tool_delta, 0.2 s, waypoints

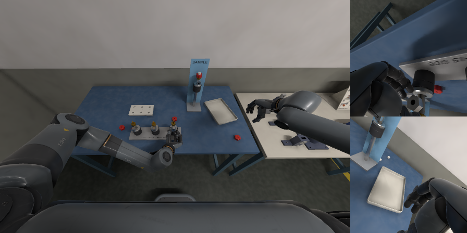R 400 473 376, -1 100 0, 0 0 100, 43, tips 16 17 123, 26 77 124, 6 76 124, -13 40 67. L -10 604 359, -1 -1 100, -60 -80 -2, 35, tips 16 -21 123, 26 -73 125, 6 -73 124, -13 -40 66. Base. Head 0 52. Camera 696, 0 79 62, 100 0 0

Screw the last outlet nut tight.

R499500500500500500501t500499500i500500500r500500499 L501500500501499449500t500500500i500500500m500500500r500500500 B500500500
